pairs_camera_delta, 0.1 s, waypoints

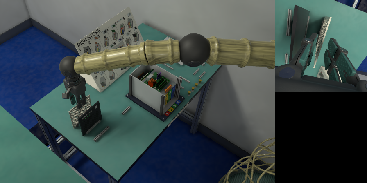R -272 46 1296, -3 62 78, -77 -51 38, 27. Base. Camera 1187, 0 -64 -77

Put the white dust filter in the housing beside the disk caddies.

position x=+0 y=+8 z=+9 rotation rx=-0.1 ry=+0.2 rz=-0.2
